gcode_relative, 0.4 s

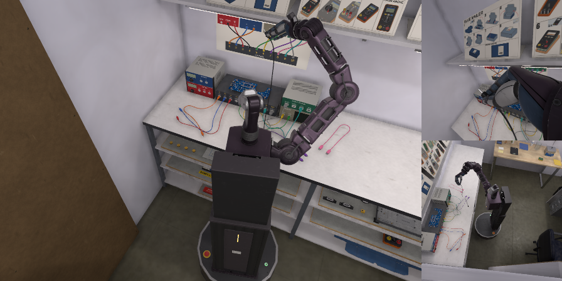R 428 -32 1491, 7 84 -54, 100 -9 0, 6, tips 13 27 106, 14 47 107, 3 45 107, -10 38 102, -23 40 92. Base. Camera -719 -13 2125, 64 14 -76, 18 -98 -3

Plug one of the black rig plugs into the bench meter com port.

G91 G1 X0.5 Y0.9 Z-0.3 A0.0 B0.0 C0.0 S0.0
M100 (base) 29.4 98.3 -0.1
